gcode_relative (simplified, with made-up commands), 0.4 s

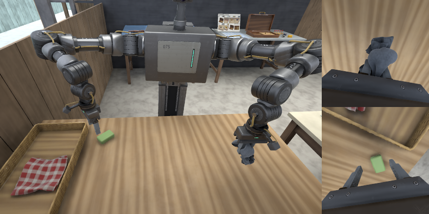R 412 -401 116, 3 0 -100, -73 -68 -2, 78. L 540 270 147, 0 0 -100, 6 -100 0, 19. Base. Camera 966 -69 683, -79 -1 -61, -4 100 3

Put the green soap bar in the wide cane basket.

T1 G91 G1 X-25.2 Y20.2 Z-43.6 A0.0 B0.9 C4.0 S78.1
T2 G91 G1 X0.0 Y0.0 Z0.0 A0.0 B0.0 C0.0 S9.2
